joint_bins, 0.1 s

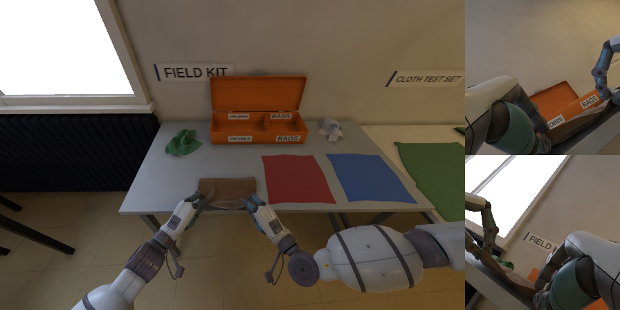R joints 80 54 -122 126 -73 -68 122, 511 -62 851, 72 42 -55, 48 28 83, 2, tips 22 48 152, 30 71 154, 6 70 154. L joints -1 32 -15 125 -10 3 32, 523 112 856, 72 -42 -54, -47 27 -84, 0, tips 19 -49 154, 29 -65 155, 6 -64 154. Torso joints 484. Base. Head 0 45. Camera 195 0 1450, 71 0 -71, 0 -100 0

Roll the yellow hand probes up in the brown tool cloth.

128 128 128 128 128 128 128 41 128 129 128 128 128 128 128 128 128 128 128 128 128 128 128 128 27 128 132 127 129 122 127 128 124 127 128 128 128 128 128 128
